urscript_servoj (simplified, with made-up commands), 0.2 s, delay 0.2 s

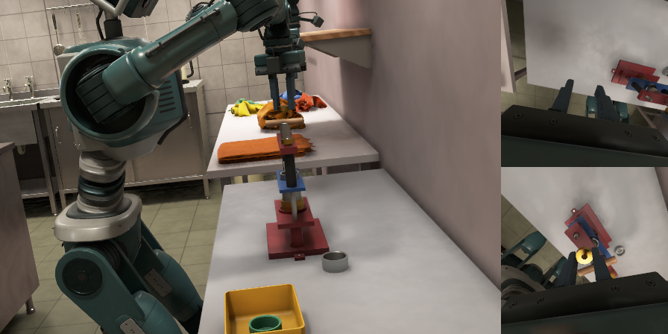R joints 116 7 -98 92 -65 86 -163, 389 46 320, 0 -1 -100, 91 -42 1, 26. L joints 134 55 -117 100 -65 96 -140, 434 295 368, 0 0 -100, 0 -100 0, 38. Torso joints 396. Base. Camera 320 -1335 496, -2 97 -22, 99 -1 -11
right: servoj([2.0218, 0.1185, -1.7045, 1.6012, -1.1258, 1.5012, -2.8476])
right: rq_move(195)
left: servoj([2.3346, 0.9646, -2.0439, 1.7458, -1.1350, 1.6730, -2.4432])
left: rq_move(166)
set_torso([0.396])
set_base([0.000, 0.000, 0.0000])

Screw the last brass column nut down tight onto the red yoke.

right: servoj([1.9871, 0.0549, -1.7396, 1.5854, -1.1565, 1.4365, -2.8689])
right: rq_move(255)
left: servoj([2.3354, 0.9657, -2.0435, 1.7459, -1.1343, 1.6736, -2.4437])
set_base([0.000, 0.000, -0.0001])
